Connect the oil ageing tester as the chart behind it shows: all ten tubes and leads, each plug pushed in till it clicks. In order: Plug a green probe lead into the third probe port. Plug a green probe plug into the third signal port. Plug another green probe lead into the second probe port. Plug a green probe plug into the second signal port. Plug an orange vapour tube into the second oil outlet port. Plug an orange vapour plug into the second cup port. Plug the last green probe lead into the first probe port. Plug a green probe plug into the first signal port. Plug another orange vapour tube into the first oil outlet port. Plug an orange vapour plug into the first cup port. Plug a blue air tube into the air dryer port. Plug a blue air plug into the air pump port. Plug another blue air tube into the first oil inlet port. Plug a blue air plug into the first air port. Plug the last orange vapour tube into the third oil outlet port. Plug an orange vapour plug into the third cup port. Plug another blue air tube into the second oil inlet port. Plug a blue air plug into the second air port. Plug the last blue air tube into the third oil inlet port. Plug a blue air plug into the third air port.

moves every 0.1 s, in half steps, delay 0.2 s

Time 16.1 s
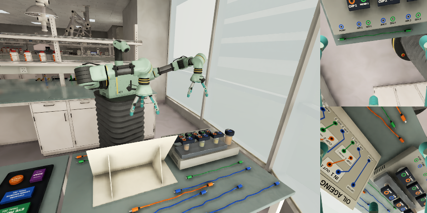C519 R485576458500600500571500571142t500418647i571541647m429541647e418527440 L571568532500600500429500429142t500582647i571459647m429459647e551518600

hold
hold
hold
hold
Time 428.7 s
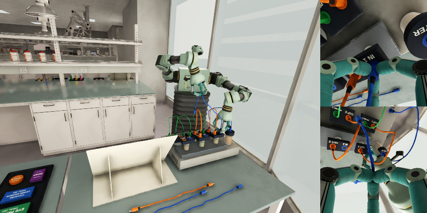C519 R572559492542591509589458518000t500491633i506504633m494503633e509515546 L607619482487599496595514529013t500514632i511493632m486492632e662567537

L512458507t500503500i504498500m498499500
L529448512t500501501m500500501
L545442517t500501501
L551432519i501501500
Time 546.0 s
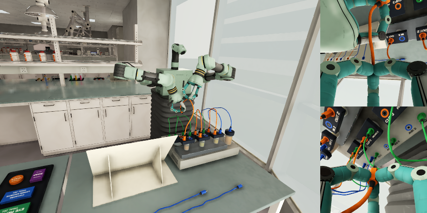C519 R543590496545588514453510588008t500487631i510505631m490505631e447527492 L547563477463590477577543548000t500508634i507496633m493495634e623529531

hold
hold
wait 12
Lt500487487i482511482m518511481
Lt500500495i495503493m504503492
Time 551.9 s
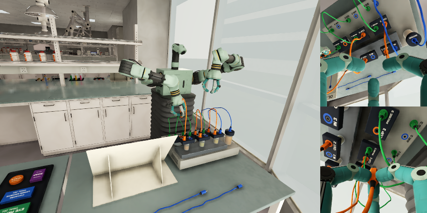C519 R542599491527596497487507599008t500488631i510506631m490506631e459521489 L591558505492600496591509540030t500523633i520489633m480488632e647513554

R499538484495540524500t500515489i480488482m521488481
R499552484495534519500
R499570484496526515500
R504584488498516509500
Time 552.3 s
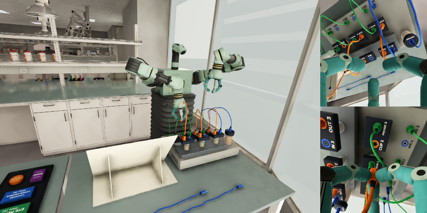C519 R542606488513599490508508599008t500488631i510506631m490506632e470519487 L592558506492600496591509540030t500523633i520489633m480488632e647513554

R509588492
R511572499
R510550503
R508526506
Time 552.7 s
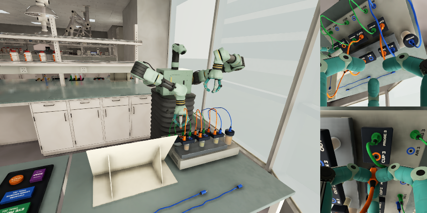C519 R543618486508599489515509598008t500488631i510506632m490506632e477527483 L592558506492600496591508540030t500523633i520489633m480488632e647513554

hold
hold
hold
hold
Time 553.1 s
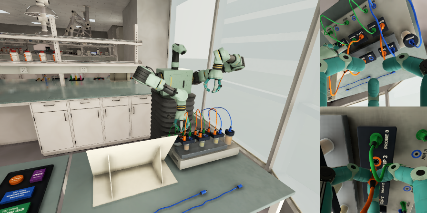C519 R544623486508599489515510598008t500488631i510506632m490506632e479530482 L592558506492600496591508540030t500523633i520489633m480488632e647512554

hold
hold
R497498500
L499496502
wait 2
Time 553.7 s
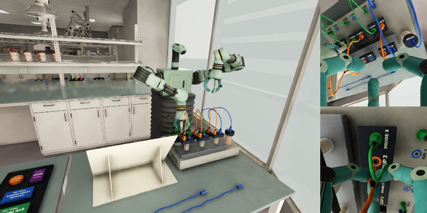C519 R544623486508599489515510598008t500488631i510506632m490506632e478530482 L592558505492600496591509540030t500523633i520489633m480488632e647513554

hold
hold
R500502500506500505500
R498506499512500507500
R498510499514500508500
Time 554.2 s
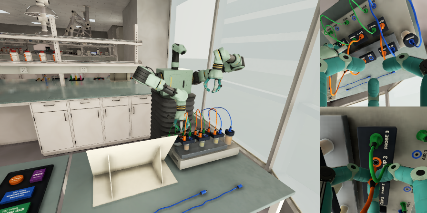C519 R544623486507599490515508599008t500488631i510506632m490506632e478530482 L592558505492600496591508540030t500523633i520489633m480488632e647512554

R500512500
R500512500e510508497
R499512502e511506499
R499512502
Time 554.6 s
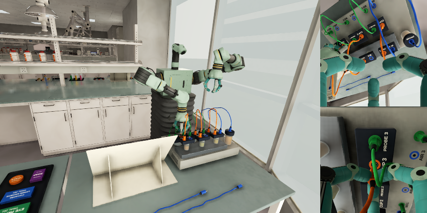C519 R544625486504600496515504599008t500488631i510506632m490506632e480532481 L592558505492600496591508540030t500523633i520489633m480488632e647512554

R500510503
R500510503
R499510502
hold
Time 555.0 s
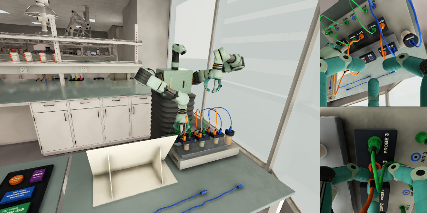C519 R544627486504600495515504599008t500488631i510506632m490506632e481532481 L592558505492600496591509540030t500523633i520489633m480488632e647512554

hold
R497504500
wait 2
R497508500
R497516500
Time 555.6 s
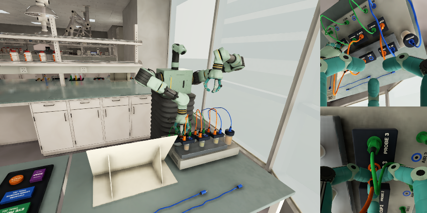C519 R544628486505600496515504599008t500488631i510506632m490506632e481533481 L592558505492600496591509540030t500523633i520489633m480488632e647512554

R497524500
R497526500
hold
hold
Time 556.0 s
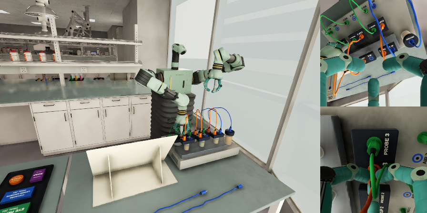C519 R544630486505600495515504599008t500488631i510506631m490506632e481534481 L592558506492600496591509540030t500523633i520489633m480488632e647512554

R497506500
R497500500
hold
hold
L498498503
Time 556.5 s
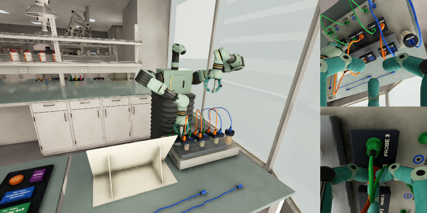C519 R544630486504600496515504599008t500488631i510506631m490506632e482535481 L592558505492600496591509540030t500523633i520489633m480488632e647513554

hold
R497500500
hold
Rt500513491i482489484m520489483
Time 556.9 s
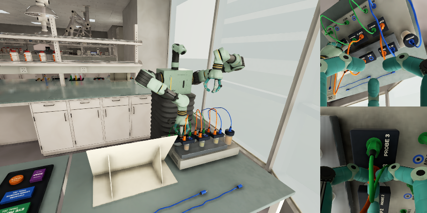C519 R544630486504600496515504599008t500488631i510506631m490506632e482535481 L592558506492600496591509540030t500523633i520489633m480488632e647513554

R497498500t500505495i491494492m510494491
Rt500496500i502501499m498501498
Rt500493501i507503501m493504500
R497494500t500492502i508504501m493505501
R498486503t500495502i507504502m494504502
R495476506t500499501i502501501m498501501
R493462510
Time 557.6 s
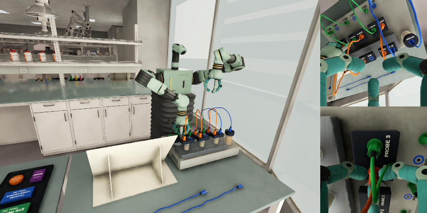C519 R543630486504600496515504599024t500480632i517510632m483510632e481534481 L592558505492600496591508540030t500523633i520489633m480488632e647513554

R482452517m501499500
R466444527
R458434535
R458422535e450446522
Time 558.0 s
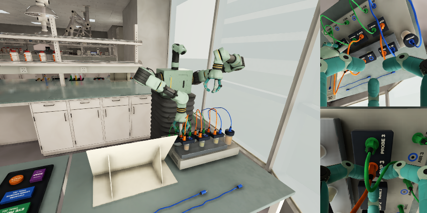C519 R540622488505600495515504599023t500481633i517510633m483510633e478530482 L592558505492600496591509540030t500523633i520489633m480488632e647513554

R468402528e458434528
R482382517e464424533
R491368508e471422538
R499364504
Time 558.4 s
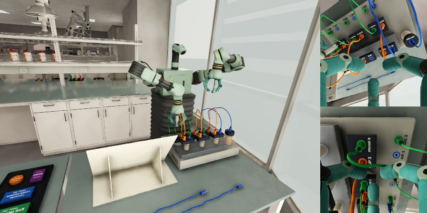C519 R535610492505600495515504599023t500481633i517510633m483510633e470520486 L592558505492600496591508540030t500523633i520489633m480488632e647512554

R499378504
R500404503
R500436503
R500466503
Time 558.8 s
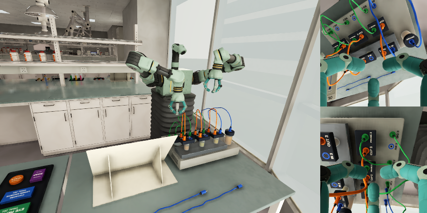C519 R535590492505600495515504599023t500481633i517510633m483510633e466509492 L592558505492600496591509540030t500523633i520489633m480488632e647513554

hold
hold
hold
hold
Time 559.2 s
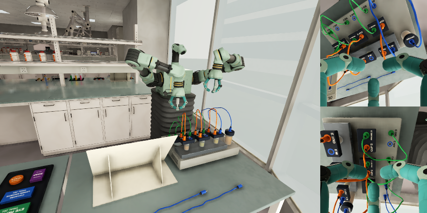C519 R535586492504600496515504599023t500481633i517510633m483510633e465507494 L592558505492600496591508540030t500523633i520489633m480488632e647513554

R500488503501506498500
R500476503502512497500
R499456502505524496500
R498444503508534496500
R494442505512542494500
R491450508513546493500
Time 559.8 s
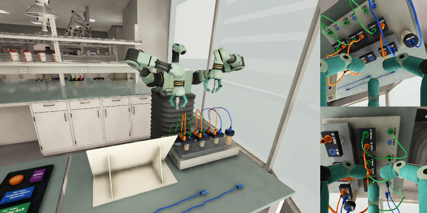C519 R535581492506600497525501597023t500481633i517510633m483510633e463506495 L592558505492600496591508540030t500523633i520489633m480488632e647513554

R490458510513548493500
R489464511513548493500
R487468513513548493500e476498512
R487468513513548493500
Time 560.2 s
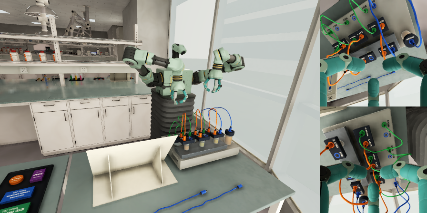C519 R534574493509600502546494589023t500481633i517510633m483510633e459505497 L592558505492600496591508540030t500523633i520489633m480488632e647513554

R487468513513550493500
R487470513513550493500
R489470511513548493500
R489470511513548493500
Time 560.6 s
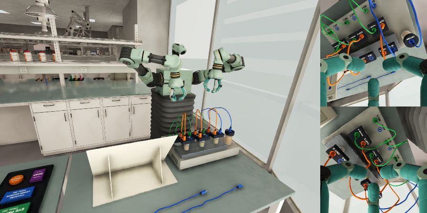C519 R532569495515599506568485572023t500481633i517510633m483510633e453505500 L592558505492600496591508540030t500523633i520489633m480488632e647512554

R489470511513546493500
R489470511512544494500
R491476511511536496500
R493482510507526498500
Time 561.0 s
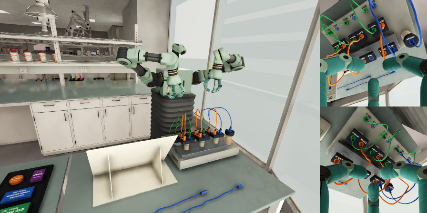C519 R530565496521597509583478551023t500481633i517510633m483510633e448506502 L592558505492600496591508540030t500523633i520489633m480488632e647513554

R497488508504516498500
hold
hold
hold
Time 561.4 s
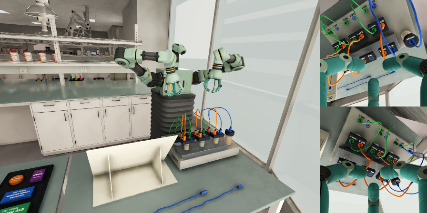C519 R529562498524597509590474536023t500481633i517510633m483510633e446506503 L592558505492600496591508540030t500523633i520489633m480488632e647513554

hold
R500498503
hold
B498506500
B495516499
B492529499
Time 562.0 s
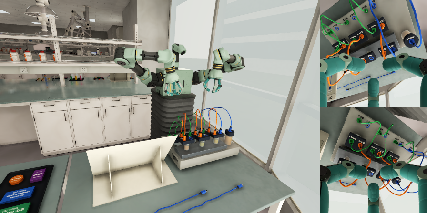C519 R530563498524597510589474536023t500481633i517510633m483510633e446506503 L592558506493600497591508540030t500523633i520489633m480488632e648513555

B489540498
B486550498
B483558497
B482564497
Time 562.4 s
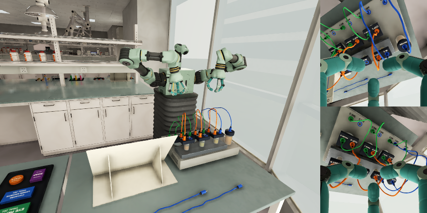C519 R541562507524597510590474536023t500481633i517510633m483510633e459505513 L604558515493600496592508539030t500523633i520489633m480488632e660513564

B481567497
B481568497
B481566497
B482562497
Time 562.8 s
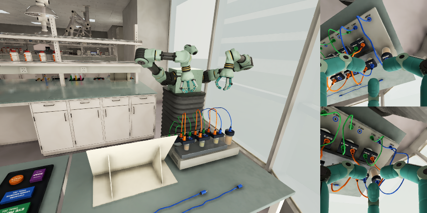C519 R562562524524597509590474535023t500481633i517510633m483510633e478506531 L625558531492600496592508538030t500523633i520489633m480488632e681512579

B484556498
B487548499
B490537499
B493525499
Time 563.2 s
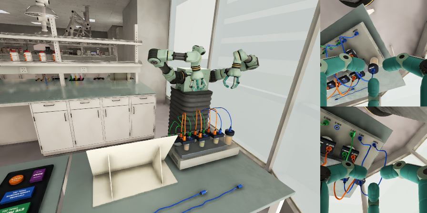C519 R581562539524597509590475535023t500481633i517510633m483510633e497506546 L644558546492600496592509538030t500523633i520489633m480488632e699513593

L488498496501500498500 B496513499
B499505498
B500504494
B500508488
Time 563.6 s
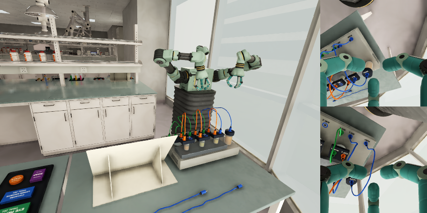C519 R586562543524597509590475534023t500481633i517510633m483510633e502506550 L649558550492600497592509538030t500523633i520489633m480488632e704512596

B501512481
B501516475
B502521470
B502525464
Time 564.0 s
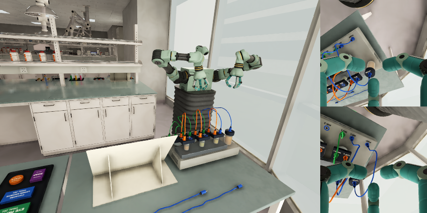C519 R585562545525597508592474530023t500481633i517510633m483510633e502506556 L647558548492600497594508533030t500523633i520489633m480488632e707512593

B503528458
B503532453
B503535448
B504539442
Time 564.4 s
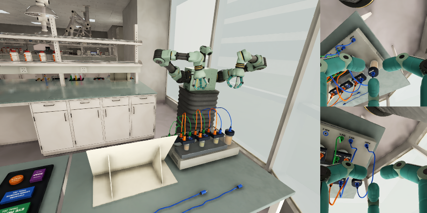C519 R584562549526597505595474518023t500481633i517510633m483510633e503506569 L647558545492600498597508521030t500523633i520489633m480488632e710512583

L506498505 B504542437
B505545433
B505547430
B506550426
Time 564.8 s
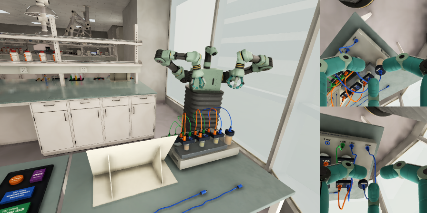C519 R584562556526597501597474503023t500481633i517510633m483510633e508506590 L645558542492600499600508506030t500523633i520489633m480488632e714512568

B506553422
B507555418
B507557415
B508558413
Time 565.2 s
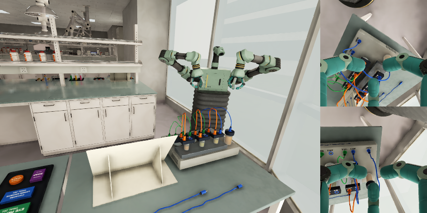C519 R585562564525597495595474482023t500481633i517510633m483510633e518506613 L642558537492600501598508484030t500523633i520489633m480488632e715512548

B508560411
B508561410
B508562408
B509562407
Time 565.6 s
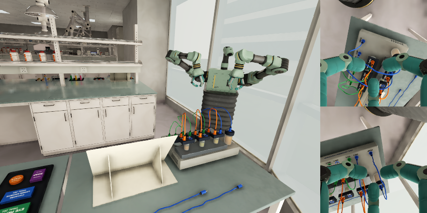C519 R590562574523597488586474457023t500481633i517510633m483510633e536506637 L637558532493600503590508458030t500523633i520489633m480488632e711512526

B509562406
B508562407
B508563407
B508562408
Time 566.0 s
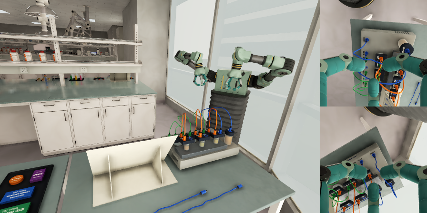C519 R596562582519597483572474436023t500481633i517510633m483510633e560506657 L631558529494600505576508436030t500523633i520489633m480488632e701512504

B508561409
B508560411
B508559412
B508558414
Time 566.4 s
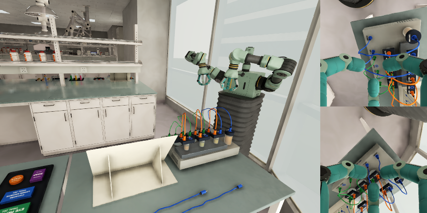C519 R604562587514597478554474420023t500481633i517510633m483510633e589506669 L625558528495600507558508419030t500523633i520489633m480488632e686512486

B507556417
B507554420
B506551424
B506548428
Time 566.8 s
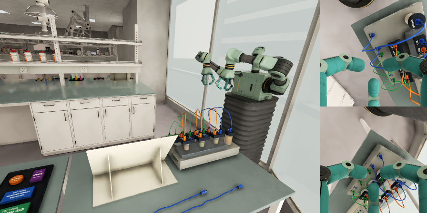C519 R611562590510597476536474411023t500481633i517510633m483510633e617506674 L619558528497600508540508409030t500523633i520489633m480488632e668512473

B505546432
B505543436
B504540440
B504536445
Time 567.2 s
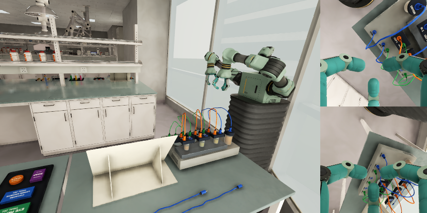C519 R619562592505597475519474405023t500481633i517510633m483510633e640506673 L614558529498600508521508403030t500523633i520489633m480488632e652512465

B503533451
B503530456
B502526462
B502522467
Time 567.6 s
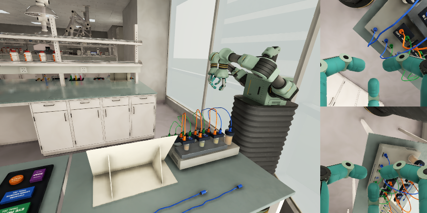C519 R625562592501597474503474403023t500481633i517510633m483510633e657506669 L611558531499600508506508401030t500523633i520489633m480488632e639512462

B501518473
B501514479
B500510485
B500506491
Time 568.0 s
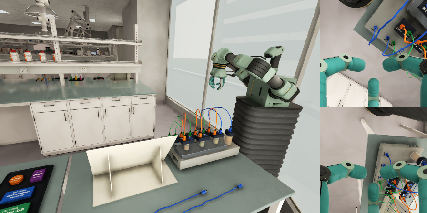C519 R627562591499597474497474403023t500481633i517510633m483510633e666506666 L609558531500600508499508400030t500523633i520489633m480488632e631512461

hold
hold
hold
B499503497
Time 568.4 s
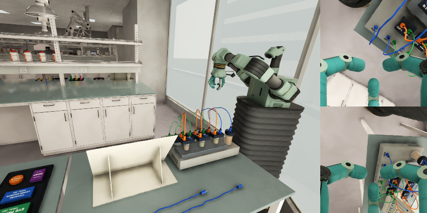C519 R628562592499597474496474403023t500481633i517510633m483510633e668506665 L609558532500600508498508400030t500523633i520489633m480488632e630512461

B497513484
B493528466
B490543449
B488551440
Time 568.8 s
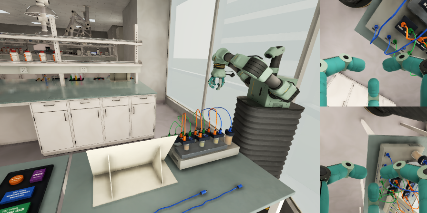C519 R630563593498596474491474404023t500481633i517510633m483510633e674506662 L609558534501600508494508400030t500523633i520489633m480488632e628512460

B488551440
B490543450
B494528467
hold
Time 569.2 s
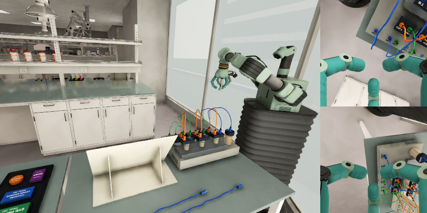C519 R643561582493597476477475406023t500481633i517510633m483510633e696506648 L613557527501600509478509403030t500523633i520489633m480488632e619512455

hold
hold
hold
hold
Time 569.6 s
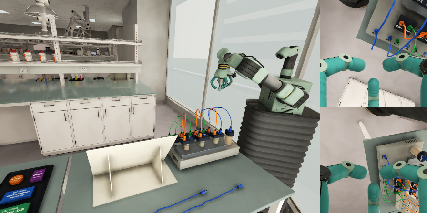C519 R643563585493597475474474407023t500481633i517510633m483510633e700506647 L611558531502600507476508403030t500523633i520489633m480488632e617512457

hold
hold
hold
hold
